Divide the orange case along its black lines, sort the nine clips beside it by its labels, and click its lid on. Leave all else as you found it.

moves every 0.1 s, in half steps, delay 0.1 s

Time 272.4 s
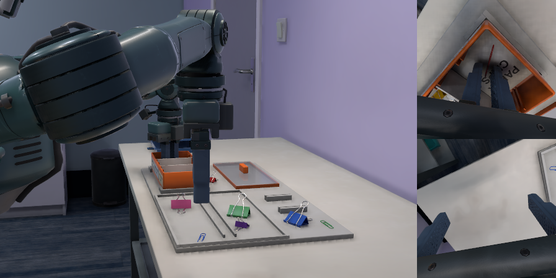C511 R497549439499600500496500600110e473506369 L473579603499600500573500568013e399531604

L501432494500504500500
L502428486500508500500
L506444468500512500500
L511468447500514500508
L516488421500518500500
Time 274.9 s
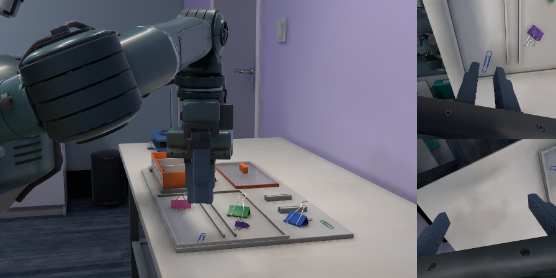C511 R497549439499600500496500600110e473506369 L496568483499600501599501485021e475500554

L503500490
hold
L501500502
hold
hold
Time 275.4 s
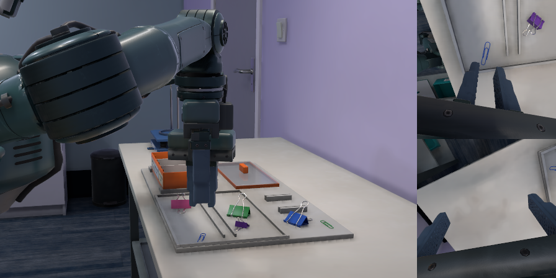C511 R497549439499600500496500600110e473506369 L496568481500600500599500484021e476500553

L500518507
L501536514498500501500
L500548520496502501500
L500550520493502500500
L500542513
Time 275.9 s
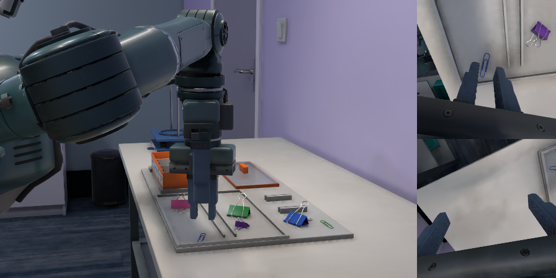C511 R497549439499600500496500600110e473506369 L496577485499600497599500484021e476506558

L499530506
L498524501e502502496
L500520500e502502496
L500512500
hold
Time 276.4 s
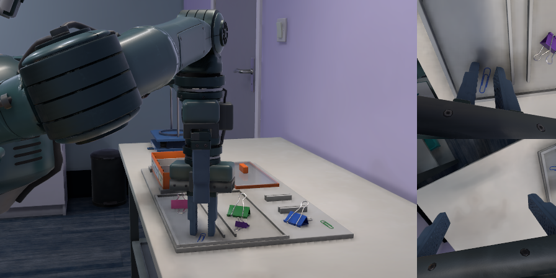C511 R497549439499600500496500600110e473506369 L496583486499600496599500484021e476508558

hold
L500506500500500500496
hold
L502506499500500500496
L503506500500500500496
hold
L502506499499500498496
